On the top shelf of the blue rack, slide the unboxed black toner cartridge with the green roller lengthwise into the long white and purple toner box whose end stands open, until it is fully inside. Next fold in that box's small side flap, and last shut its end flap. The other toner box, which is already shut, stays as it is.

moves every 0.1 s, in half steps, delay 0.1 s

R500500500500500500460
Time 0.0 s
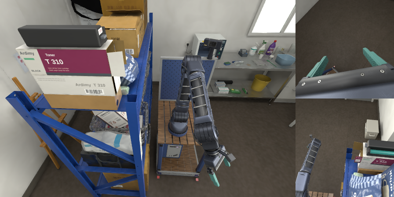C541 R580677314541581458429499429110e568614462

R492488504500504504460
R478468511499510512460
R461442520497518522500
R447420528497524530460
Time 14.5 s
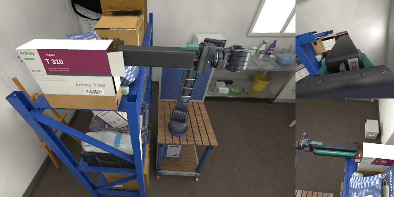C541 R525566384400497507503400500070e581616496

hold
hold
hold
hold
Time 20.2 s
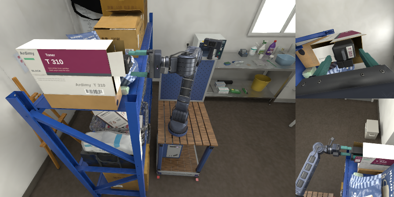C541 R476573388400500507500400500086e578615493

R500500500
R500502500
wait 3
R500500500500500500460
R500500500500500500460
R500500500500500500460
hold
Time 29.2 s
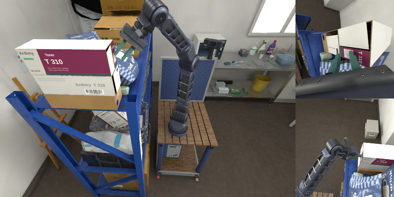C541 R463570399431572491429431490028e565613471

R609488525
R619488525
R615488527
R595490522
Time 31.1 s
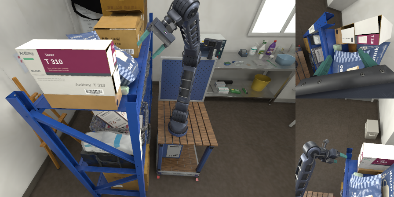C541 R492567406431572491429430490093e574614489

hold
hold
hold
hold
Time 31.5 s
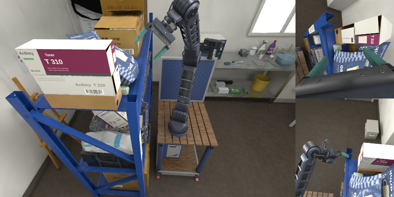C541 R492567406431572491429430490110e574614489

hold
hold
hold
hold
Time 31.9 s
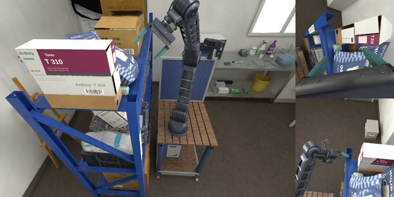C541 R492567406431572491429430490110e574614489

done
